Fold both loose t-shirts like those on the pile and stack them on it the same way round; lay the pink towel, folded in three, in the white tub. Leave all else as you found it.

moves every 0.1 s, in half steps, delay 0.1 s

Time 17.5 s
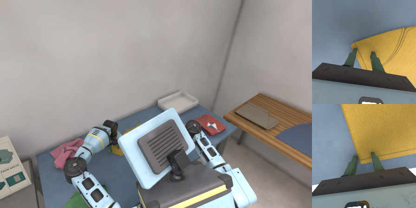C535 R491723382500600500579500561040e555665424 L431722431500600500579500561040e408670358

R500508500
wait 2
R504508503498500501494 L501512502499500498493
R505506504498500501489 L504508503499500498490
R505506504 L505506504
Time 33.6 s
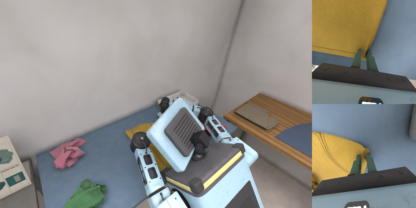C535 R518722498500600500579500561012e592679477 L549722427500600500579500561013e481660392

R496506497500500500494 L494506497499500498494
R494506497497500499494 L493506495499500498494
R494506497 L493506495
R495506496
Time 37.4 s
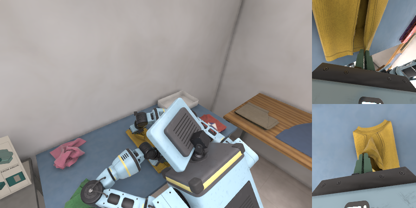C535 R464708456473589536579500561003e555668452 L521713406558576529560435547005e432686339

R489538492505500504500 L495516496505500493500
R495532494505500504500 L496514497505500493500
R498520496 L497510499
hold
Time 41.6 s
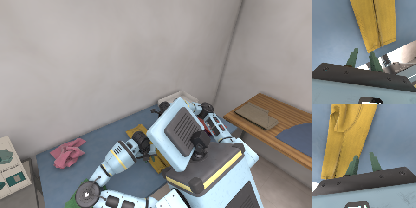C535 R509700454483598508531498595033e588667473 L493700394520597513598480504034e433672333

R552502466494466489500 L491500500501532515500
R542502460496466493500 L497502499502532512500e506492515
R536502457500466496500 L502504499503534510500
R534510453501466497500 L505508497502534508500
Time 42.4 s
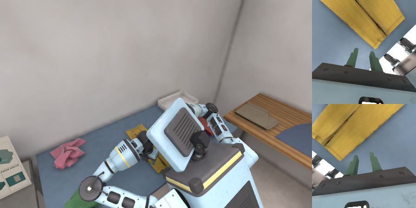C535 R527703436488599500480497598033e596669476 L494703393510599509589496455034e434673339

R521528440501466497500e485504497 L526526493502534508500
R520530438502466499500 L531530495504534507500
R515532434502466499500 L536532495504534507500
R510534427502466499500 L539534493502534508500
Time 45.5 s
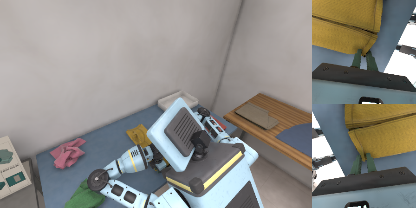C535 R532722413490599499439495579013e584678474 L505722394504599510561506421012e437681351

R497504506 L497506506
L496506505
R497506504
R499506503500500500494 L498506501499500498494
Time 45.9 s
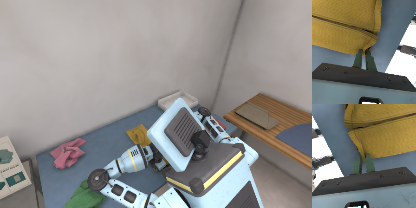C535 R531722414490599499439495579012e585677474 L504722395503599510561506421012e437681351

R499504503500500500494 L498506501499500498494
L500506500
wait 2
L500506500498500501490
hold
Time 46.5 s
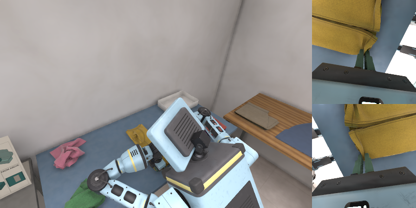C535 R531722414489599499439494579007e585677474 L504722395504599510561505421005e436681351

hold
hold
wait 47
R497490504498500496500 L499492503499500498500
R497476506 L496478505496500497500
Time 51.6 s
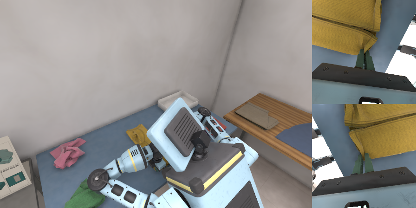C535 R531722414490599499439495579007e585677474 L504722395504599509561505421004e437681351

R493466508496500497500 L493468508496500497500
R493464508496500497500 L494464510496502497500
R492462511496500497500 L492462511496502497500
R490462512495500496500 L490464512496500497500
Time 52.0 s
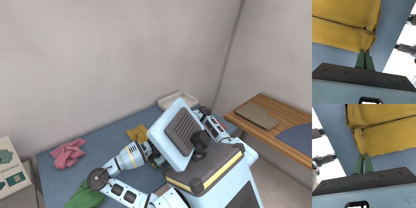C535 R530715416492600496439498579007e585675474 L503715397506600507561502421004e437678351

R489462514495498496500 L489462514494500497500
R488462515493498495500 L489462517493500495500
R487460518493500495500 L486462521493500495500
R483460520493500495500 L484462522493500495500
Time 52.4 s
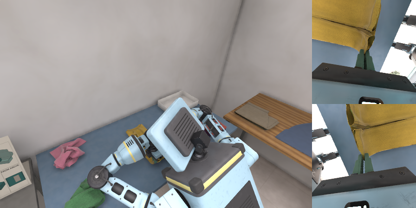C535 R527706419496600491439504579007e585672473 L500706400509600502561496421004e438675352

R482460523493498495500e497480495 L482460523493500495500
R483460527493498495500e501468493 L480460526493500495500e507470505
R479458529493500495500e504462491 L477460530493502495500e511458503
R477458530493500495500e494470489 L478458532493502495500e514464509
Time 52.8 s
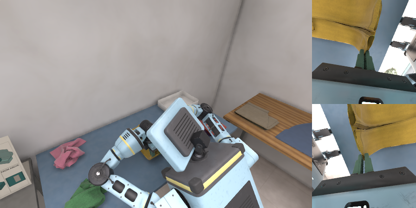C535 R523697424500599486438511578006e585668472 L496698405513599497560489421004e439671354

R476458533493500495500e487478489 L476458533493500495500e515460508
R476462533495500494500e489478488 L475462531493500495500e515462508
R486476521496500497500e493480490 L483474520
L495492507
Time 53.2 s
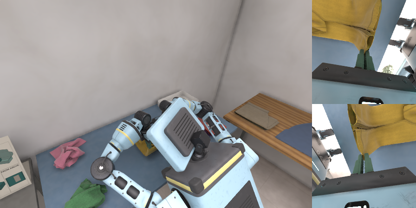C535 R518689431504598481439517577006e583662470 L492689411518598491559482421004e442663355

R500498500500500500500
hold
hold
hold
B502500500
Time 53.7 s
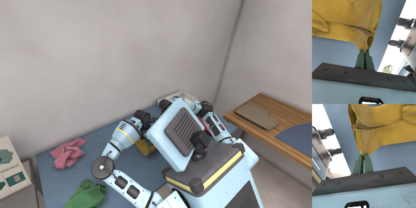C535 R518688431504598481439517577006e583661469 L491688412517598492559483421004e443662356

B512500500
B528500500
B541500500
R495506507 B545500500
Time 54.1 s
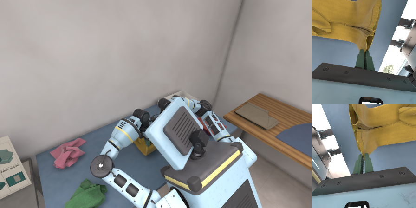C535 R516688434503598481439517577006e580660474 L489688415517598492559484421004e439662360

B539500500
B524501500
hold
hold
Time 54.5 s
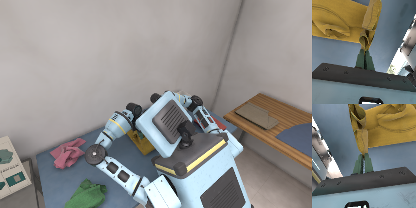C535 R505689449504598481439518577006e570661487 L478689430518598491559482421004e429662373

hold
hold
hold
hold
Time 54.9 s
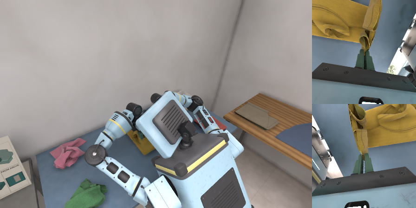C535 R505688448504598481439517577006e570661486 L479688428517598492559483421004e430662372

hold
hold
hold
R499498503 L499498503
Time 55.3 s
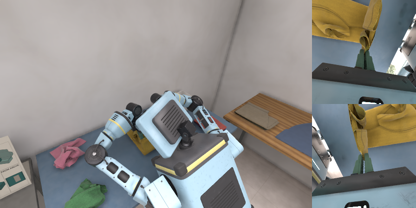C535 R505688448504598481439517577006e570661486 L478689429517598492559483421004e430662372

R489492514 L489492514
R479486529 L479484529
R474486536 L475486533
R474488536 L476490535
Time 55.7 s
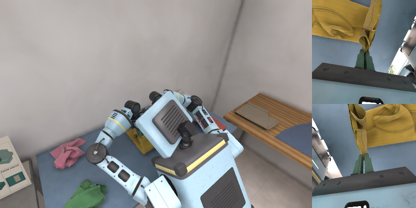C535 R502686452504598481439518577006e569660486 L475686433518598491559483421004e431662374

R476492535 L474492536
R474496536e489484488 L474496536e512490514
R472498537e491476487 L474498536e516484514
R474498536e486484487 L474500536e515482512
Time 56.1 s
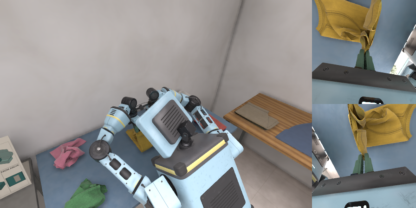C535 R497685460504598481439518577006e566659484 L470685440518598491559482421004e433661378

R474504536 L474504536501500502500e515490515
R473510539501500502500 L472510537e513502520
R471518540503500501500 L471518540504500503500e510508520
R471524540504500503500 L468524539
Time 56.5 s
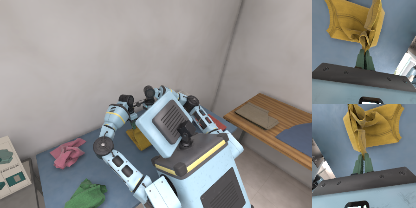C535 R491686468503598481439517577006e562658481 L464686448517598492559483421004e436659382

R470528538 L470528538
R471532540 L473532539501498502500
R472536537503500501500 L474534536502500504500
R476534533 L475534533504500503500
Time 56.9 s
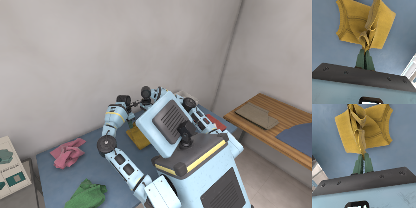C535 R484693476503598482438515577006e557661479 L458692457516598493559485421004e439662387

R479534529 L479536529
R479534529501500502500 L481536528
R480536526 L480536526
R482540525 L482538525
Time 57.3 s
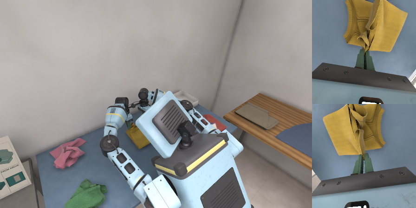C535 R479700483502599483438514577006e552665477 L453700463516599494559486421004e441666391

R482542523 L482542523e510512515
R484544522 L484544522e510516515
R486544521 L485544519e508520516
R488544515 L489544517
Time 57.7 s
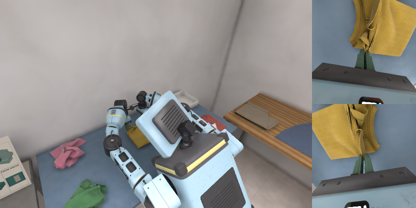C535 R476709488502599483438514577006e548670475 L449709468516599494559486421004e443669395

R492526511 L492526511
hold
R500500500
hold
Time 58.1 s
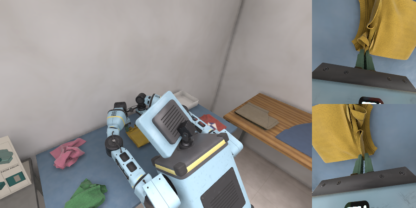C535 R475714490502599484438514577006e546673474 L448714470516599495559486421004e444673397

hold
R500502500 L496502505501500502500
R500504500 L491504509504500503500
R500506500 L491506509505500504500
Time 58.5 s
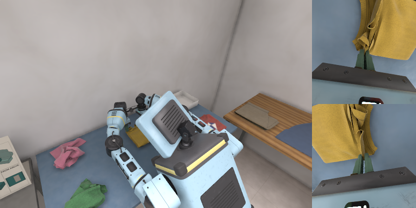C535 R475714490502599484438514577006e546673474 L448714470515599495560487421004e444673397

R500508500 L491506509505500504500
R500506500 L489506510505500504500
R501506502 L489506510504500503500
R501506502 L489506510504498503500
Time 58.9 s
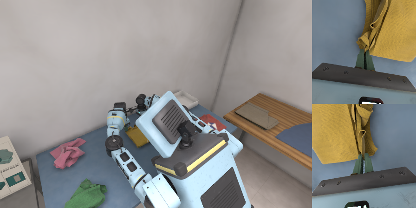C535 R474716490502599484438514578006e546674474 L445716473512599499560492420004e445673397

R503506501 L489506510505498504500
R502504499
hold
hold
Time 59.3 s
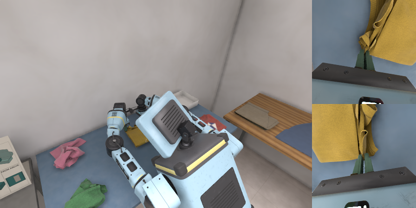C535 R475717490502599484438514577006e546674475 L444717474510599501561495421004e445674398

hold
R499500503500500500507 L498500501500500500510
R499500503500500500522 L498500501500500500524
R497498504 L497500504
R496496505500500500505 L497498504501500502510
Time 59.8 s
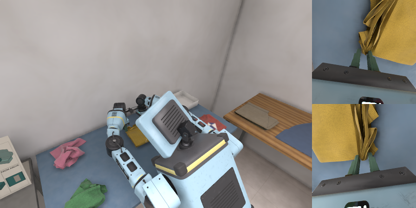C535 R475717490501599484438514578028e546674475 L444717474510599501561495421026e445674398

R493494508505500504500 L497496506504500503500
R490494512510502506500 L494492510507500505500
R491492514511502508500 L492490511510500506500
R491490509511502508506e514484509 L493486508510500506506
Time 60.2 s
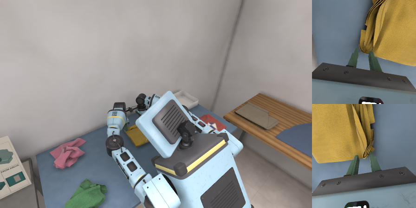C535 R473716492498599488439509579030e546674474 L443715476507600505561499421030e445673398

R498480505507510505500 L497478499505508509500
R506470499504520503504 L503470492501518511504
R515460494501524502500 L506462486499522512500
R522456491500524500504 L508458480498524510504e493470483
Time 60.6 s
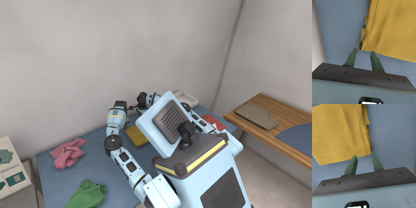C535 R473711493494600493447503584040e549670476 L442710475501600508554506416040e444671396

R525458487500522500500 L508460480498524510500e496468484
R523466488502520499500 L508468485498522510500
R515484494502514499500 L504486491498512505500
L501494497
